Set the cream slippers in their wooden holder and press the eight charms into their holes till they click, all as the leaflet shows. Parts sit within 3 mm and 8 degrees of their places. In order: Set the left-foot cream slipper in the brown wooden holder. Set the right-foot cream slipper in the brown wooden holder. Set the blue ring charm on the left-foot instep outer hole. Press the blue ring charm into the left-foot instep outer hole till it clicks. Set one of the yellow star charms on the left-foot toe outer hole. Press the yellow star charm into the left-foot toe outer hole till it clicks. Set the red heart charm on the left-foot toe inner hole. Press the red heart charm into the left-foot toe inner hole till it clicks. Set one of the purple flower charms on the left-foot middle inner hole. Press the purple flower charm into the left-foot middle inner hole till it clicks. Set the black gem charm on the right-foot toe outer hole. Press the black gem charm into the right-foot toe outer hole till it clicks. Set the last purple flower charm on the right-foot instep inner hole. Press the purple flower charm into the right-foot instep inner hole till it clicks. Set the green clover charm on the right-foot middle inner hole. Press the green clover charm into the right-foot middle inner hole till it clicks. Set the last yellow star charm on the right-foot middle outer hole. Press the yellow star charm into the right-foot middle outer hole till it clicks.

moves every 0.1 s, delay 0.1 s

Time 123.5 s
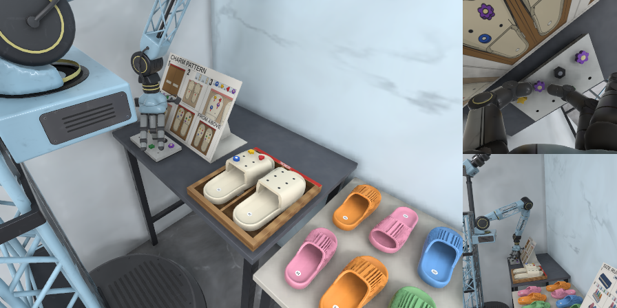C538 R431651474500599487507487401023t500475658i530625656m500522660r470625657e486482463

Rt500504500m500495500
Rt500504500m500495500
Rt500503500m500496500
Rt500499499i500499501m500499499
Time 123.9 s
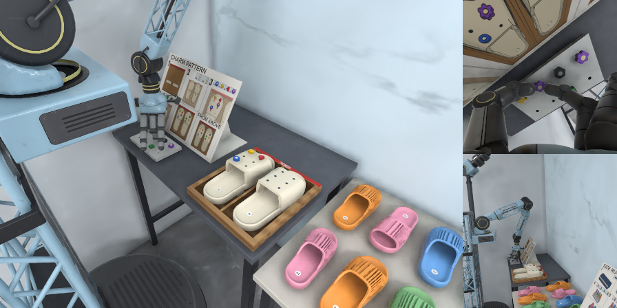C538 R431651474500599487507487401014t500480659i530625656m500517661r470625657e486482463

Rt500500498i500496503m500496497r500496503
Rt500501498i500493506m500495497r500493506
R500497499t500503499i500493506m500495498r500493506
R500494499t500503499i500492506r500492506
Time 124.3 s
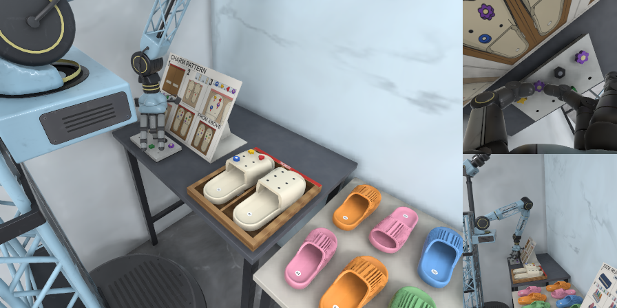C538 R431651474500599487507487401013t500479658i530619661m500516660r470619662e486482463

R500491500i500492506r500492506
R501488499500501500500i500492506m500495498r500492506
R504485496500504500500i500492505r500492505
R509483490501509500500i500492505r500493504
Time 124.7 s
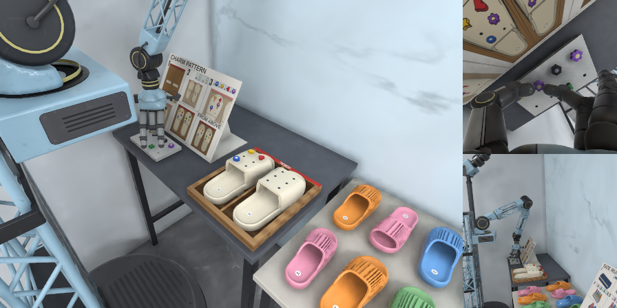C538 R432645473500599487505487401013t500479658i530610668m500516660r470610669e486477460

R518484479502518500500
R527486468502528499500i500494503r500494503e523480468
R534490462502534499500e531485461
R537494460501536500500e536490456
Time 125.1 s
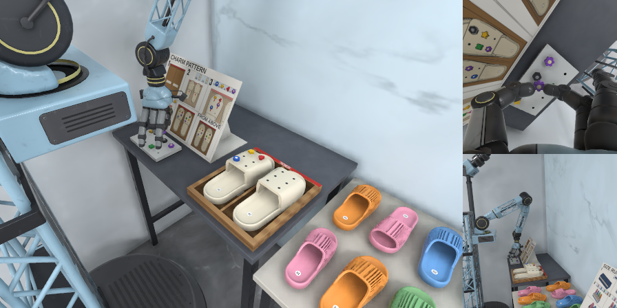C538 R442639461497600490467490406013t500479658i530602673m500516660r470602673e495468447

R536496461501535500500e537494453
R534496463500534499500e524489461
R536495464499535498500i500499501r500499501e506479473
R537494464499536498500e498474477
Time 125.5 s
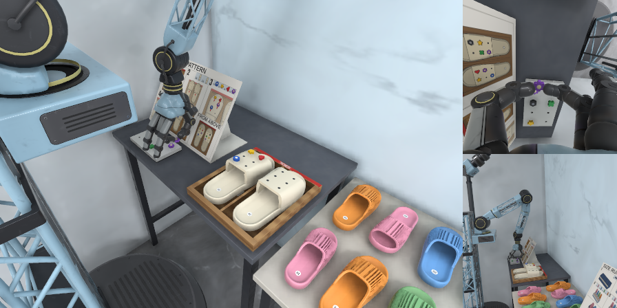C538 R458637444494600493423491436013t500479658i530601673m500516660r470601673e505463430

R539493464498536498500e505479468
R541492464497536498500e514485457
R542492466497537498500e515486453
R541492467497537498500e510485457
